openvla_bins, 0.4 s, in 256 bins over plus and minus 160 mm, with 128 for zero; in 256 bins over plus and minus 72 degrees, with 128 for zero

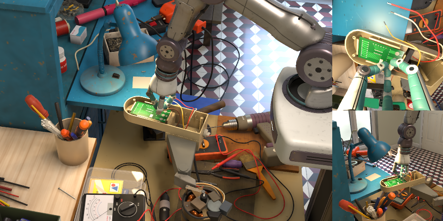R -20 -8 1547, -15 69 71, 83 48 -28, 6, tips 0 -5 120, 11 7 123, -9 5 123. Camera 1103, 4 -73 -68

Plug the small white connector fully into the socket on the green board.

128 128 129 128 128 128 56 128 115 130 140 136 132 114 137 132
